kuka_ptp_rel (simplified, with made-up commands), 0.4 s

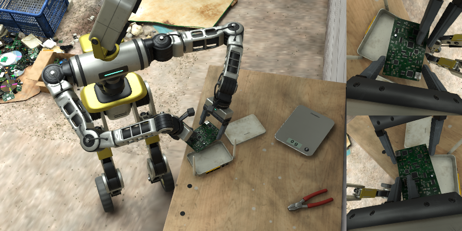R joints 66 -11 -62 75 -102 81 -35, 368 226 87, -21 58 -79, 94 35 0, 15. L joints 85 86 -85 118 -74 71 -40, 375 301 77, 14 -40 -91, -93 -36 1, 90. Torso joints 395. Camera 1466 -153 1617, -61 17 -77, 33 94 -6

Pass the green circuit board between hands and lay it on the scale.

R: PTP_REL {A1 -0.62, A2 6.07, A3 3.29, A4 13.13, A5 1.36, A6 5.42, A7 6.97}
R: GRIP(59.7)
L: PTP_REL {A1 -0.46, A2 5.59, A3 0.21, A4 2.55, A5 -1.00, A6 -1.73, A7 4.01}
L: GRIP(84.0)
